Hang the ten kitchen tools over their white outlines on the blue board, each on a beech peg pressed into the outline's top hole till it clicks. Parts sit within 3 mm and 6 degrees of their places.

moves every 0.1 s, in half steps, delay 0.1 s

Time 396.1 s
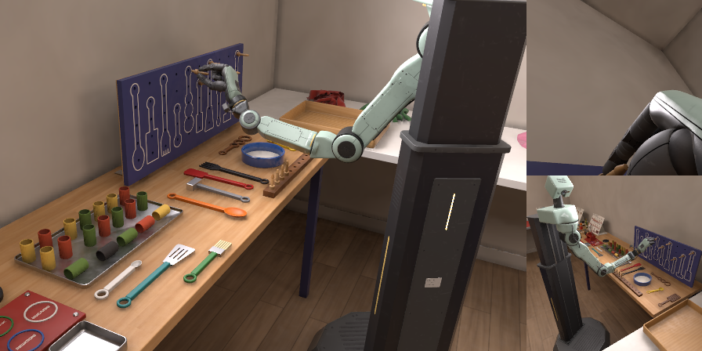C525 R454606683411495545527414543000t519543648i522565650m508554576r487552568e579643618

R494500502
R486502502
R486502502
R489500504
R494498506
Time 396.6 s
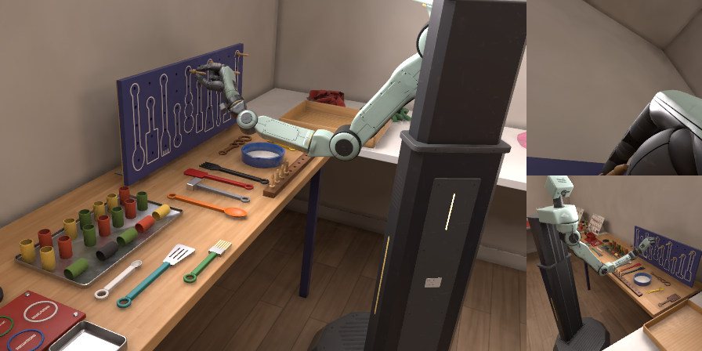C525 R451606683411495545527414543000t519543648i522565650m508554576r487552568e576641619

R496498508
R495498506
R493498504
R493500504
R492500502
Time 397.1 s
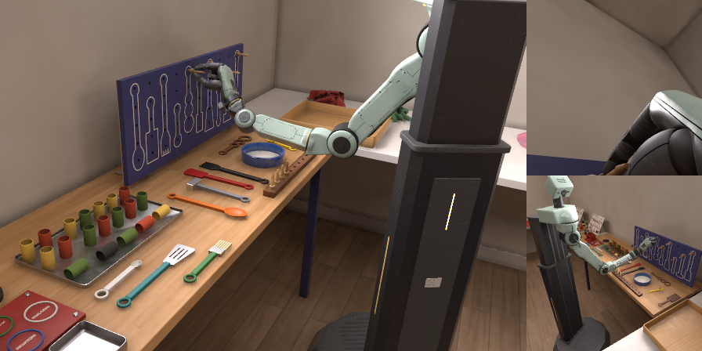C525 R450606685411495545527414543000t519543648i522565650m508554576r487552568e575640620

R494500502
hold
hold
R489500505
R483500507
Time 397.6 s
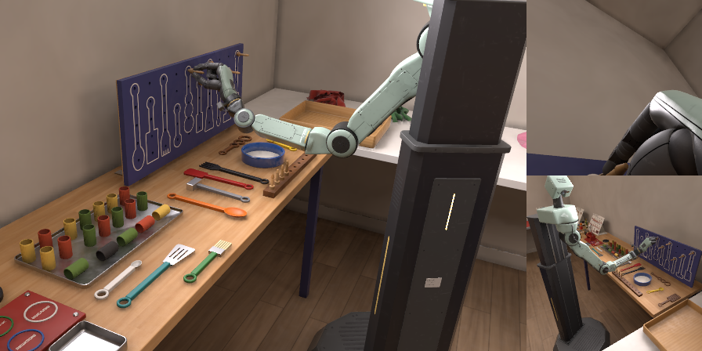C525 R449606685411495545527414543000t519543648i522565650m508554576r487552568e574639620

R476500512
R473502513
R473502513
R476502512
hold
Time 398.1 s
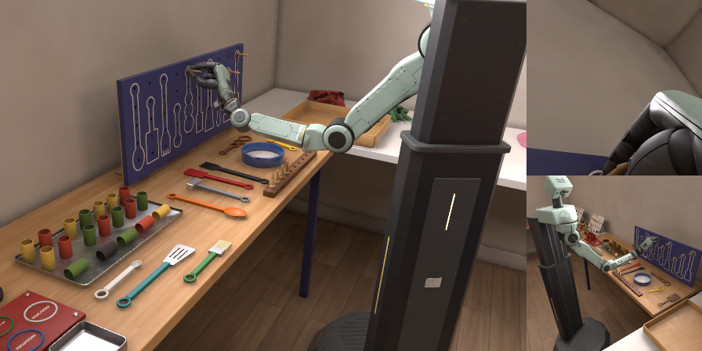C525 R446605686411494545527414543000t519543648i522565650m508554576r487552568e570636622

R480502508
R487502506
R496502501
R500502500
R502502499
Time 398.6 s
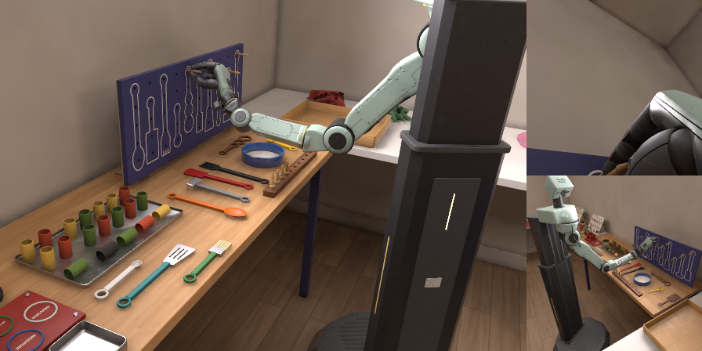C525 R447606686411495545527414543000t519543648i522565650m508554576r487552568e572637621

hold
R502500499
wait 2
Rt501507498i501493498
Rt499500500i500499500
Rt500499500i500501500
hold
Rt501499500i500501500
hold
Rt500495500i499505500m500500501r500500501
Rt500492500i498512499m500501504r500498505
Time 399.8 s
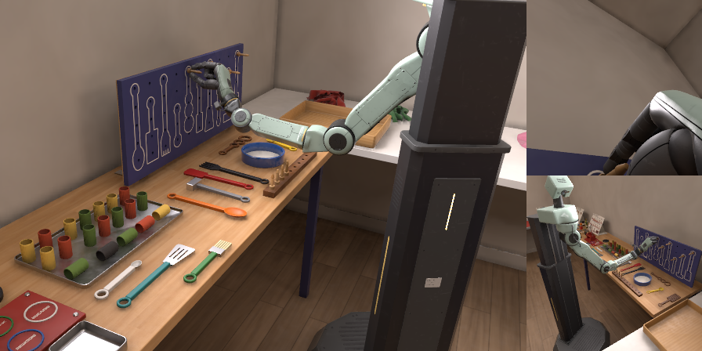C525 R447606686411495545527414543002t519541649i522568651m508554576r487552568e572638621

Rm500498508r500497508
R500500500t500497500i499507500m500496507r500497508
Ri500501500m500499507r500499506
Rm500500505r500500504
R508500498m500500503
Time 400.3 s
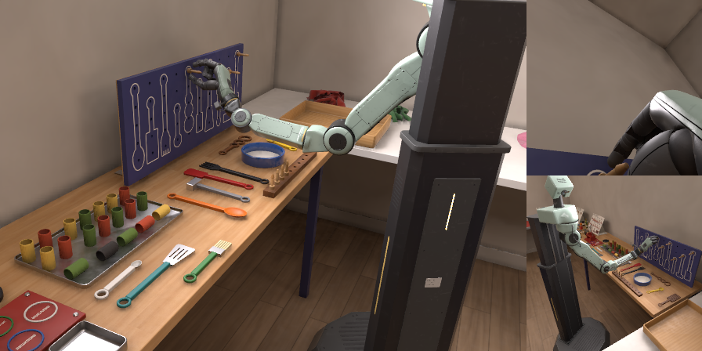C525 R447606686411495545527414543013t519534648i520579650m508552586r487548578e572638621

R518500492m500500502
R533500485r500500501
R550498478m500501501
R563506472503494495500
R573516471504486486500
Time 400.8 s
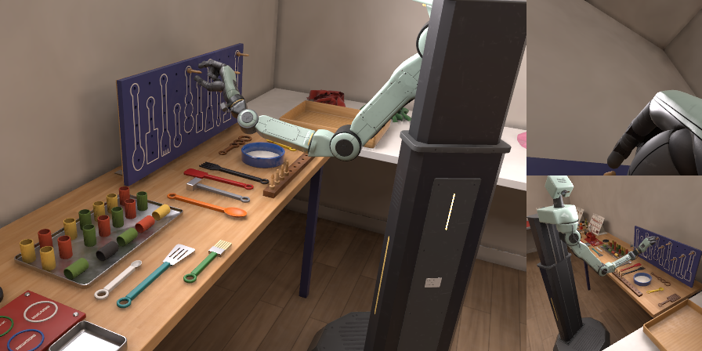C525 R455606682410496544526413543013t519534648i521578650m508552589r487549580e583645617

R576526476505480477500
R576536476503476470500
R574544475501476464500
R569544474501476462500
R567544473498478461500
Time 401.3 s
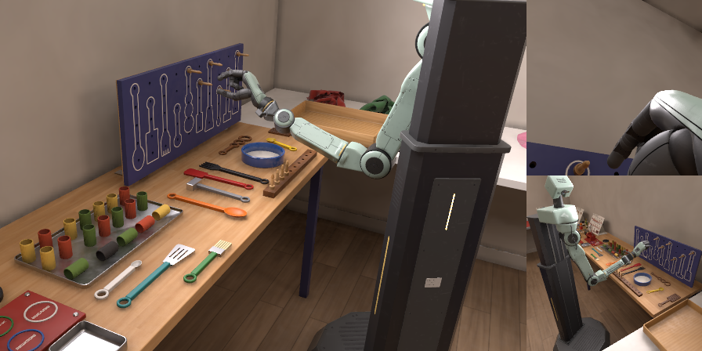C525 R476617674406520526493410543013t519534648i521578650m508553589r487549580e609655611

R568544470498480459500
R568544470497482457500
R565544467496484455500
R565546467498488453500
R566546465497490451500
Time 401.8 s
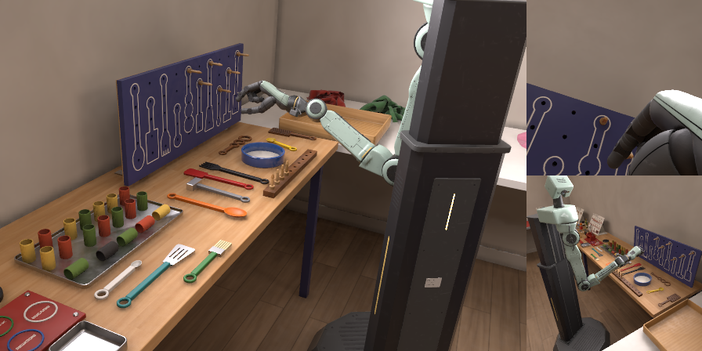C525 R495631664419557510451423541013t519534648i521578650m508553589r487549580e623657604

R566546463497492449500
R565548461496494447500
R567548460495496445500
R567550458497498442500
R566552456496500440500
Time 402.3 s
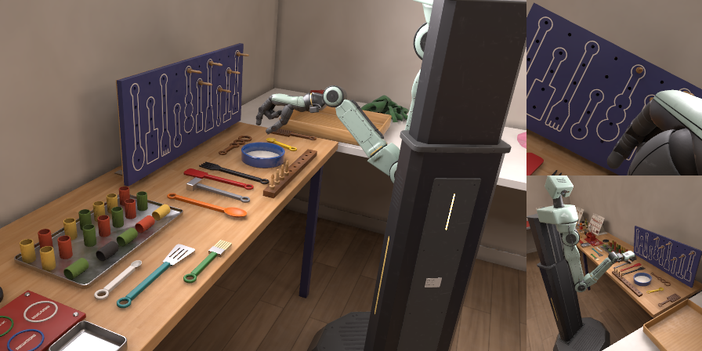C525 R515645653454589504419457540013t519534648i521578650m508553589r487549580e625657602

R565552459495500443500
R552552465497500449500
R538550473498500459500
R518542484498500473500
R505534494
